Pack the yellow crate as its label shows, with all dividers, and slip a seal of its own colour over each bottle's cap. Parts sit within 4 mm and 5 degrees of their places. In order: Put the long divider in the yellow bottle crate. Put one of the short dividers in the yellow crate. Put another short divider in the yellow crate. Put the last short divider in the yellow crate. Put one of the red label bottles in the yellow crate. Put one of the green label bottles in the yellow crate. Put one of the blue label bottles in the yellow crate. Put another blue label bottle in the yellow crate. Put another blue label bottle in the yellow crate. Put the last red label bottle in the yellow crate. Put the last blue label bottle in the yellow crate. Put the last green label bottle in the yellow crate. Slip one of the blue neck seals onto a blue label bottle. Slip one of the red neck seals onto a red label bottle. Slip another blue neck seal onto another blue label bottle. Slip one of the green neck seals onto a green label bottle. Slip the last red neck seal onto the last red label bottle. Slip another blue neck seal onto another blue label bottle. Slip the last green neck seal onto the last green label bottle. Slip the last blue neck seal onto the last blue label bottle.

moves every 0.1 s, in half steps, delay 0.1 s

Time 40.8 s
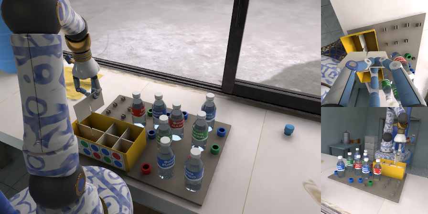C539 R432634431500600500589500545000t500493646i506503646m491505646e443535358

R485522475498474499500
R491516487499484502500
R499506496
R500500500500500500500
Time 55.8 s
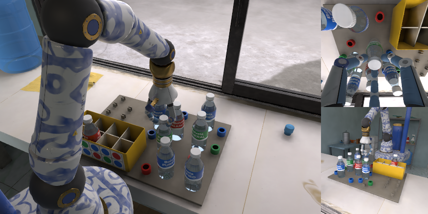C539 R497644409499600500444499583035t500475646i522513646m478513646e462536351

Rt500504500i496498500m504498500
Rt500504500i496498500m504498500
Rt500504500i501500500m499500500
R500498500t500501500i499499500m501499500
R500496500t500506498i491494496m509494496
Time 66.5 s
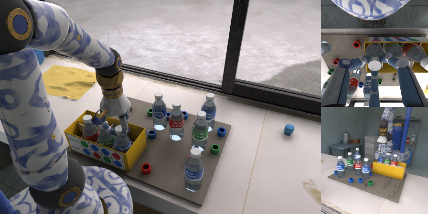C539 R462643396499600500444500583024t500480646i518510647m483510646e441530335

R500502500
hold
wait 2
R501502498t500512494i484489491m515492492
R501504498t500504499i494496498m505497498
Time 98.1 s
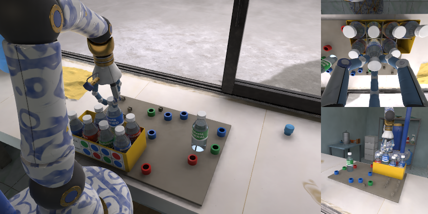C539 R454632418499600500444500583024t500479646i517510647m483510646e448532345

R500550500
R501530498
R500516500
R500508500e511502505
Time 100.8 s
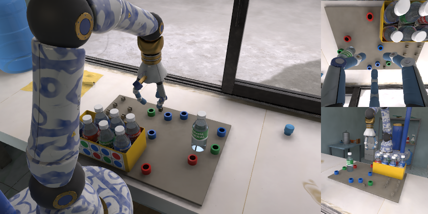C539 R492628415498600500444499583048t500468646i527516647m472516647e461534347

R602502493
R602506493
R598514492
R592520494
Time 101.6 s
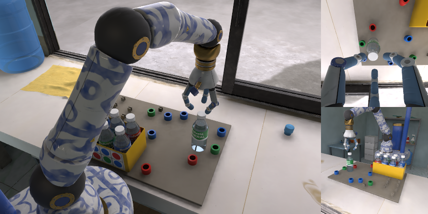C539 R530634413499600500444499583047t500468646i527516647m473516647e483545353

hold
hold
hold
R499516502t500502500i497498500m503498500
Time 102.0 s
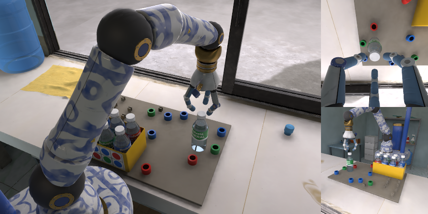C539 R530635413499600501444499583047t500468646i527516647m473516647e482545353

R499534502t500505500i495497500m505497500
R500542500
R498540499t500505500i495497500m505497500
R500526500t500505500i495497499m505497499
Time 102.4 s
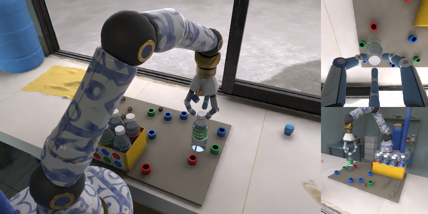C539 R530641413499600501444499583039t500472646i524514647m477514647e484547354

R500512500t500505500i495497499m505497499
R500504500t500505500i495497500m504497500
Rt500505500i500499500m504497500
Rt500501500i499499500m500499500
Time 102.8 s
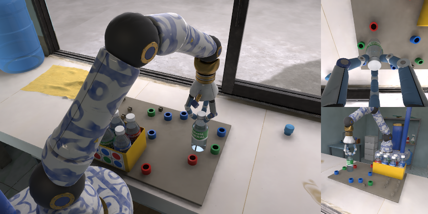C539 R530644413499600501444499583028t500478647i519511647m482511647e485547354

Rt500506497i491495495m508496496
Rt500511495i484491492m513492493
R498498499t500512495m513492493
R498490499t500511495i486492493
R495472503t500512495i486491493m514493493
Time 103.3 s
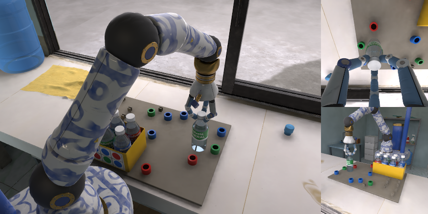C539 R530644413499600501444499583025t500479646i518511646m483510646e485547354

R489454507t500513494i484490491m516492491
R469434520t500515493i482489490m518490490
R447422532i481488489m519490489
R430426538
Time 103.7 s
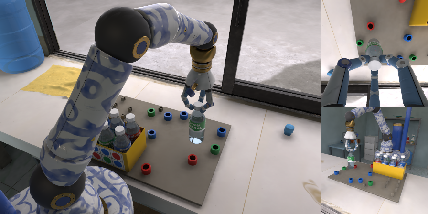C539 R525633416499600501444499583025t500479646i518511646m483510646e481545353

R422432537m518490490
R416438537
R412444536
R411448534
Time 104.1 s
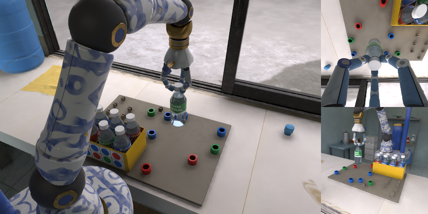C539 R508619424500600501444499583025t500479646i518510646m483510646e472540354

R407448531
R407452526
R405456524
R402458521
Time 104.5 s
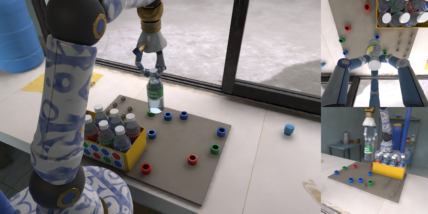C539 R488609431500600500444500583025t500479646i518510646m483510646e463537354

R399460518
R397462515
R396466513
R395472508
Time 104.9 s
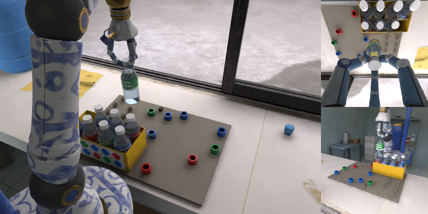C539 R466601434500600500444500583025t500479646i518510646m483510646e456535353

R394478504
R394486497
R395494496
R398510492
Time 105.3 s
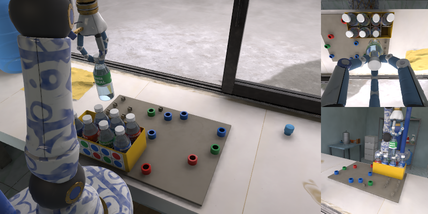C539 R442597435500600500444500583025t500479646i518510646m483510646e450534353

R409530489
R436552489
R465568492
R487564496
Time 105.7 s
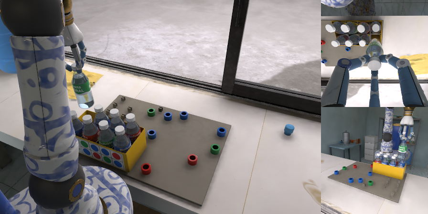C539 R425608432500600500444500583025t500479646i518510646m483510646e446534355

R496552499
R501528498
R501506498
hold
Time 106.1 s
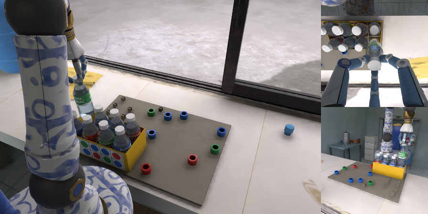C539 R424616432499600500444500583025t500479646i518510646m483510646e447535356

hold
hold
hold
hold
hold
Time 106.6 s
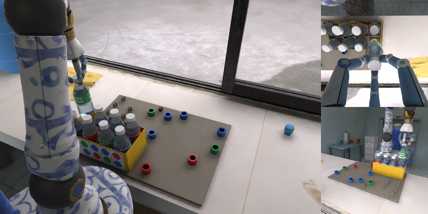C539 R424616432499600500444500583025t500479646i518510646m483510646e447535356

R502496501
hold
hold
hold
R501516498e510504507
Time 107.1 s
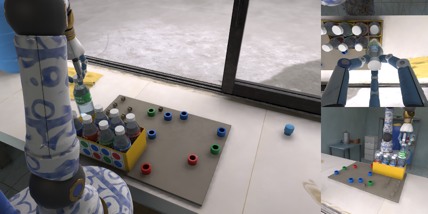C539 R424616432499600500444500583025t500479646i518510646m483510646e447535356

R500534500e512508514
R502544501498500501500e507508517
R500552500e505508518
R499564498e508508521
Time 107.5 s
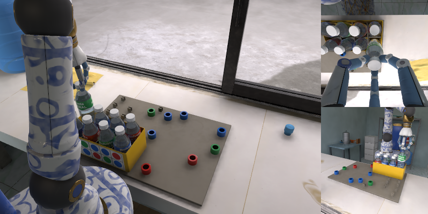C539 R424624432499600499444500583025t500479646i518510646m483510646e449536358

R501574498
R500566500
R500550500
R501530498
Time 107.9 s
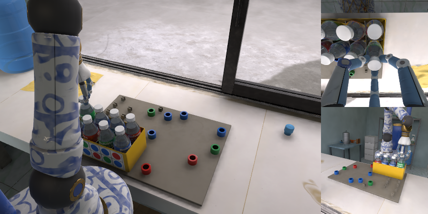C539 R424640432499600499444501583025t500479646i518510646m483510646e451539366

R501516498
R501508498
R500504500i482487489
R500502500
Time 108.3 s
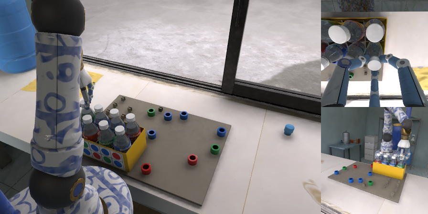C539 R424643432499600499444500583025t500479646i518510646m484510646e451540367

R500500500
R500500500
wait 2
R500502500t500512494i486491492m513492493
Rt500504498i495497498m505497498
Rt500499500i501500500m499500500
R501498498t500499500i501501500m499501500
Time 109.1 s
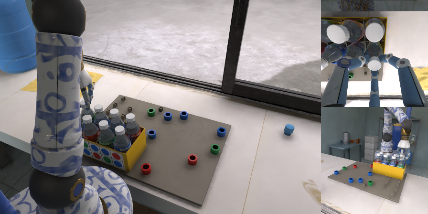C539 R424644432499600499444500583026t500479646i519510646m483510646e451540367

R501476498t500498500i501501500m498501500
R506456500500502500500t500498500i502501500m498501500
R529456507500510500500t500494500i505502500m495503500
R558472515500518500500t500490500i509505500m490506500
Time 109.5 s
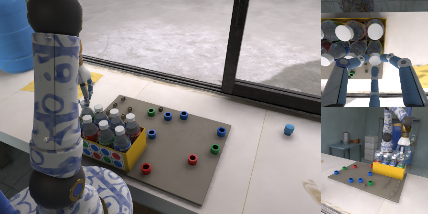C539 R427636433499600499447500585033t500475646i522512646m480512646e451538364

R584492521500522500500t500491500i508505500
R599504524500526500500m493503500
R605512525501528498500
R605518525501530498500
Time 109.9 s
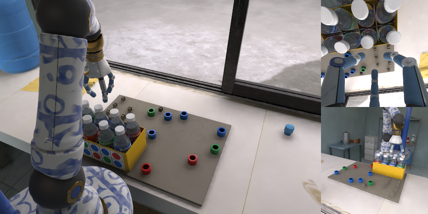C539 R444636437498600499461500592051t500466646i529516646m472517646e455539364

R603522525501532498500
R603524525501532498500
R601528524500532500500
R601530524500532500500
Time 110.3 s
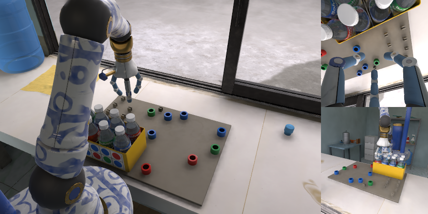C539 R470642444498600499487501599052t500466646i529517646m471517646e465545370

R601532524502532499500
R599534524503532497500
R599538524501532498500
R595542524501530498500
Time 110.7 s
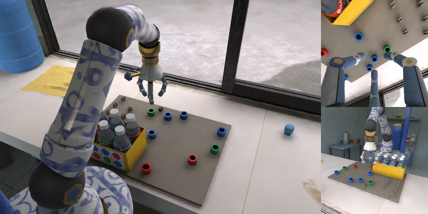C539 R492650449499600499512501599052t500466646i529517646m471517646e474554377

R593546524501530498500
R591550523502530499500
R585556522502528499500
R574562518501524498500
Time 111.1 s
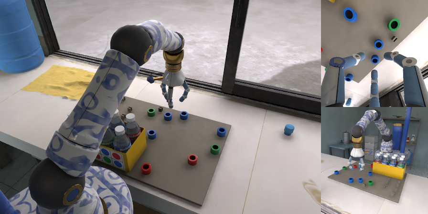C539 R510659453499600500531501595052t500466646i529517646m471517646e481564383

R548558514501520498500
R525546507502514499500
R509526505502508499500
hold
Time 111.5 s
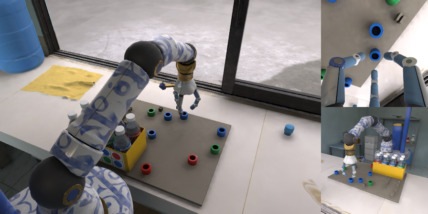C539 R519671456499600500544501590052t500466646i529517646m471517646e487576388

hold
hold
R498516499t500502500i498499500m502499500
R498534499t500504500i496498500m503498500
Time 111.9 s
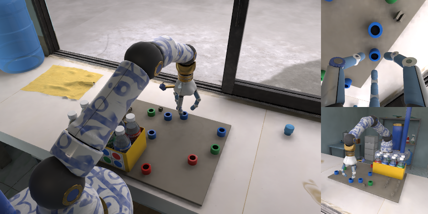C539 R519671456499600500544500590052t500466646i529517646m471517646e487576388

R500542500t500504500
R500540500t500504500i496498500m503498500
R500528500t500504500i496498500m503498500
R500514500t500504500i496498500m503498500
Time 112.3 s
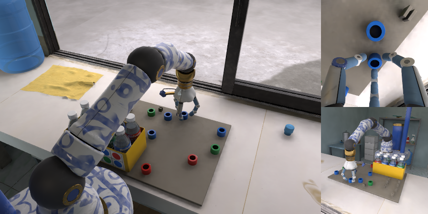C539 R519681456499600500544500590042t500472646i525514646m474514646e488581390

Rt500504500i496498500m503498500
Rt500504500i496498500m503498500
Rt500504500i496498500m503499500
Rt500499500i500499500m501500500
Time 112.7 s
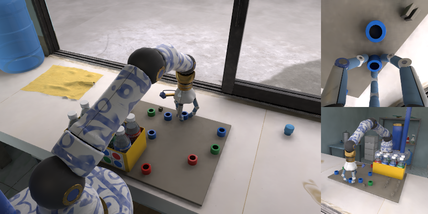C539 R519681456499600500544500590034t500476647i521513647m477513646e488581390

Rt500502499i496497498m504498499
R500496500t500506498i492495496m508496497
R498490499t500509497i489494495m510494496
R495476496500496500500
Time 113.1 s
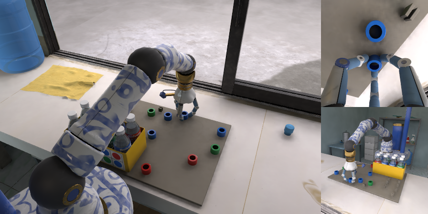C539 R519681456499600500544500590032t500476646i521511646m478513646e488581390

R490462493500490500500
R472446483500484500500i490495496m509494496
R452434473500476500500e486432462
R439430465500470500500e478424456
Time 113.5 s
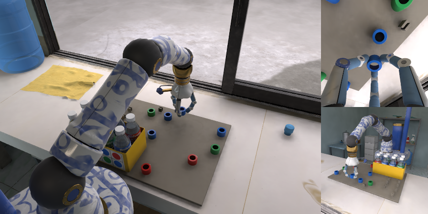C539 R513669453500600501533499594032t500477646i520511646m478512646e485570385

R435432460498468499500e470426455
R430436460498466501500
R429438460498466501500
R429442458499466502500
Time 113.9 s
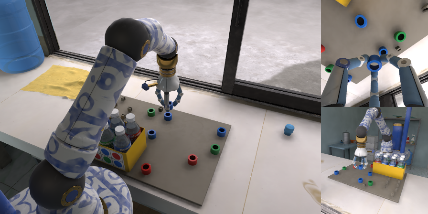C539 R499655444500600501509499600032t500477646i520511646m478512646e478554375

R429444458499466502500
R429444458498466501500
R429446460498464501500
R425448459498464501500
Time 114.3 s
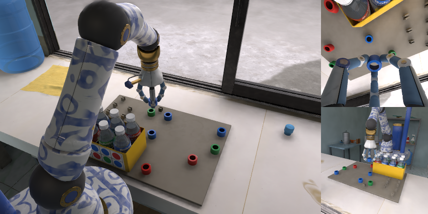C539 R485645436500600501486499599032t500477646i520511646m478512646e471545366

R425448457498466501500
R423450456499466502500
R423454456499468502500
R423460456498472501500
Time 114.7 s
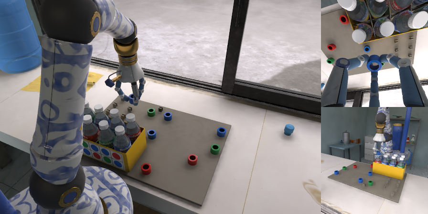C539 R467633425500600501459499591032t500477646i520511646m478512646e457535352

R429470460498474501500
R447488469498478501500
R465504479499484502500
R482508490
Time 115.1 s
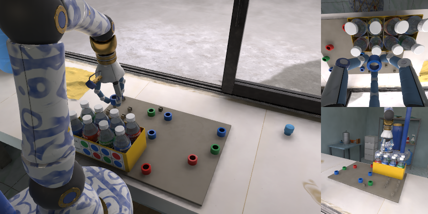C539 R455629419500600500445500584032t500477646i520511646m478512646e450532345

hold
hold
hold
R500514500499500498500
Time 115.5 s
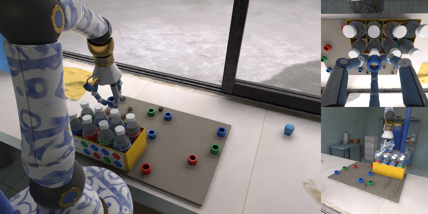C539 R454630418499600500444499583032t500477646i520511646m478512646e449532344

R498530499
R498534499
R500530500
R500526500i490496496m509493496
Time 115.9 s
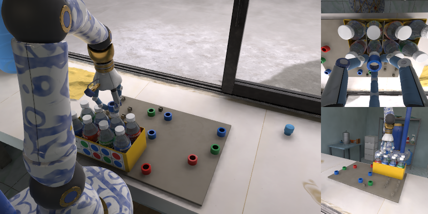C539 R454636418500600499444501583032t500477646i520511646m478512646e451533347

R500524500
R500520500
R500516500t500505498i494497498m506496498
R500512500
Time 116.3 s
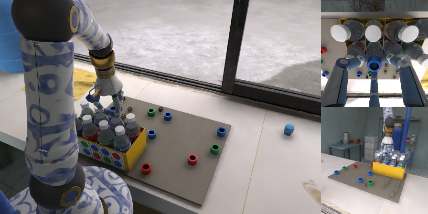C539 R454641418500600500444501583032t500477646i520512646m478512646e453534350

R501508498
R501504498
hold
hold
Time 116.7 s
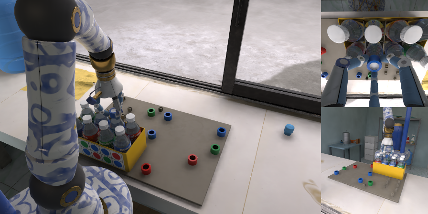C539 R454643418500600500444501583032t500476646i520512646m478512646e453534351

R500500500t500504499i496498499m505497498
Rt500501499i499499499m502499499
Rt500499500i501500500m499500500
R500494500t500499500i501501500m499500500
R500474500t500498500i501501500m498501500
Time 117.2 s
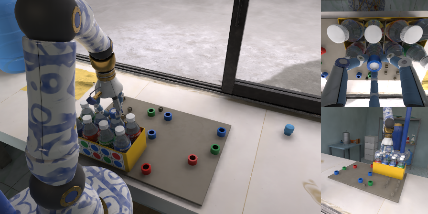C539 R454643418500600500444501583035t500475646i521512646m477513646e453534351

R504454499500498500500t500498500i502501500m498501500
R528450496500494500500t500494500i505503500m495503500
R555458489500488500500t500492500i507504500m495504500
R579478474500482500500
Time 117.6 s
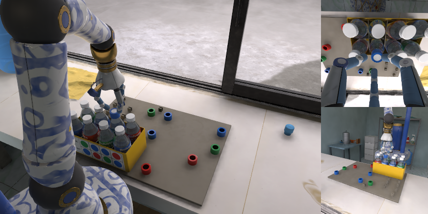C539 R458634417500600500441500581042t500471646i524514646m474514646e451533346

R588498458498480499500i504502500
R583520439498478499500
R568538426500476500500
R545552420500476500500
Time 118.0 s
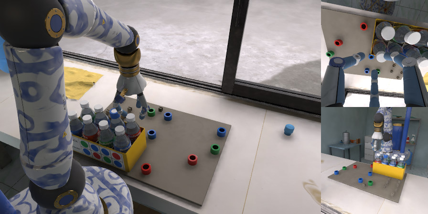C539 R477636405500600500428500569052t500466646i529517646m471517646e450531340

R528564421500476500500
R515578429498476499500
R503586440498478499500
R500592458501478498500
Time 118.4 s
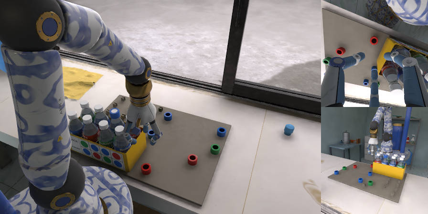C539 R481650391499600500418499557052t500466646i529517646m471517646e451531339

R499592477501480498500
R498578491500484500500
R499556498500490500500
R498528499
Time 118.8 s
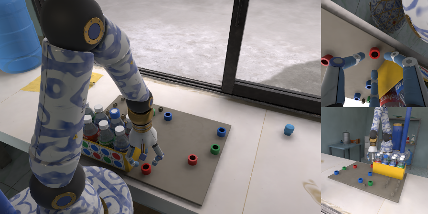C539 R481669386499600500411499545052t500466646i529517646m471517646e464535346

R498508499500498500500
hold
hold
R500516500t500502500i498499500m502499500
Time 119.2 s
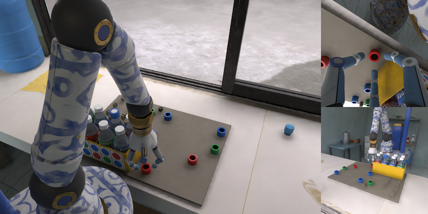C539 R481671386499600500410499544052t500466646i529517646m471517646e467537349

R500534500t500504500i496498500m504498500
R501542502t500504500
R499538502t500504500i496498500m504498500
R500526500501500498500t500504500i496498500m504498500
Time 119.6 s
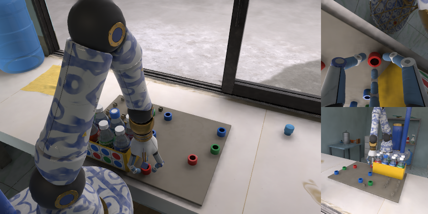C539 R481679386498600500410499544044t500470646i526515646m474515646e472541356

R500512500t500504500i496497500m504498500
Rt500504500i496497500m504498500
Rt500504500i496497500m504497500
Rt500504500i496498500m504497500
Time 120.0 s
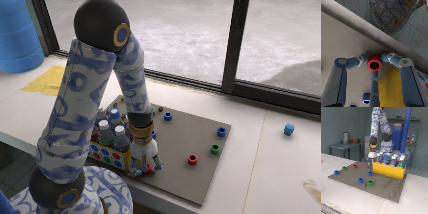C539 R481681386499600500410499544035t500474646i522513647m478513647e472542358

Rt500501499i498499499m502499499
Rt500504498i494497497m506497497
R500496500t500507497i490494495m510494495
R500490500t500508497i489494495m511494495
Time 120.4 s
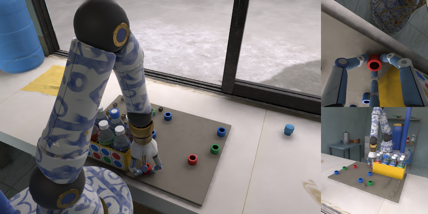C539 R481680386499600500410499544032t500475646i520512646m479512646e472542357

R501476498i490494496
R501460498m510495496
R500434500
R499412504i491494496
